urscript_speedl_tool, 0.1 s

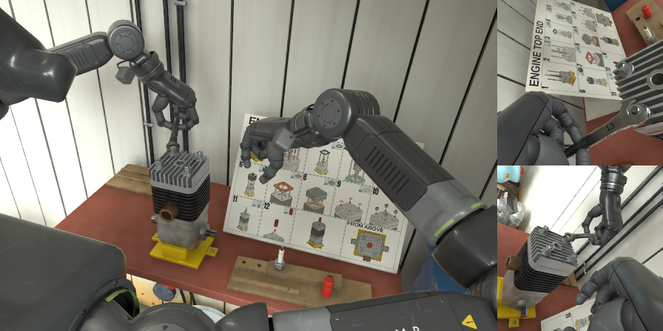R 32 361 580, -18 97 19, -66 -26 71, 16, tips 15 25 124, 15 69 125, 7 43 74, -10 41 66, -21 40 59. L -146 383 774, -8 99 14, -100 -7 -5, 2, tips 19 -33 107, 19 -56 107, 7 -45 62, -10 -43 56, -22 -41 51. Base. Camera 633, 3 52 85, 100 -5 0

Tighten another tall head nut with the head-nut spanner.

speedl(in_tool([0.000, 0.000, 0.000, 0.00, 0.00, 0.00]), a=5) # right
rq_move(212) # right
set_thumb([0.000, 0.000, 0.000]) # right
set_index([0.000, 0.000, 0.000]) # right
set_middle([0.000, 0.000, 0.000]) # right
set_ring([0.000, 0.000, 0.000]) # right
set_little([0.000, 0.000, 0.000]) # right
speedl(in_tool([0.001, 0.004, -0.003, 0.02, 0.01, -0.04]), a=5) # left
rq_move(255) # left
set_thumb([0.000, 0.000, 0.000]) # left
set_index([0.000, 0.000, 0.000]) # left
set_middle([0.000, 0.000, 0.000]) # left
set_ring([0.000, 0.000, 0.000]) # left
set_little([0.000, 0.000, 0.000]) # left
set_base([0.000, 0.000, 0.00])
